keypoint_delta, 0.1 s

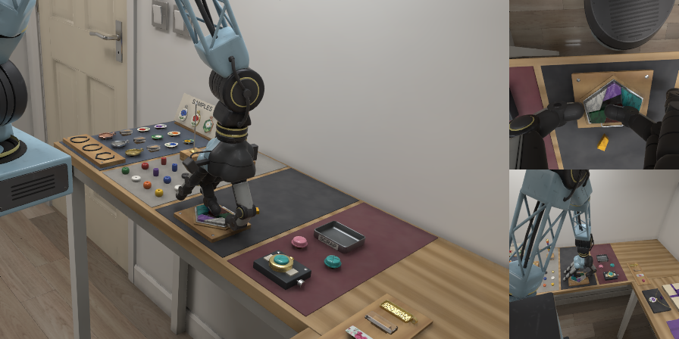R -17 515 936, -2 100 2, -61 -3 79, 30, tips 0 -27 158, 30 116 164, 0 26 160, -30 115 165. Base. Camera 539, 4 39 92, 100 -9 0

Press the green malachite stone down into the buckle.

R500500500497500504503501496t500503500i500509493m500499500r500510492
